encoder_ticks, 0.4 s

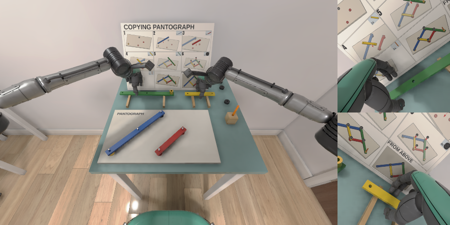R joints 74 36 -74 81 43 -61 50, 656 -152 27, 0 0 -100, 100 1 0, 34, tips 16 21 124, 24 70 125, 6 71 125, -10 41 66, -21 39 60. L joints 85 37 -84 82 51 -60 51, 657 146 56, 0 0 -100, -100 4 0, 50, tips 14 -14 125, 23 -80 126, 6 -79 126, -10 -40 66, -21 -39 59. Torso joints 210. Base. Head 0 40. Camera 156 0 474, 64 0 -77, 0 -100 0
2895,2456,1210,2969,2533,1350,2616,34,16,21,124,24,70,125,6,71,125,-10,41,66,-21,39,60,3010,2469,1096,2979,2624,1369,2631,50,14,-14,125,23,-80,126,6,-79,126,-10,-40,66,-21,-39,59,210,0,0,2048,2048,2507

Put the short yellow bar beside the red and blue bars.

2892,2455,1209,2967,2530,1354,2617,21,15,28,124,24,62,125,6,63,125,-10,41,66,-21,39,60,3009,2469,1096,2979,2625,1369,2631,50,14,-14,125,23,-80,126,6,-79,126,-10,-40,66,-21,-38,59,210,0,0,2048,2049,2507
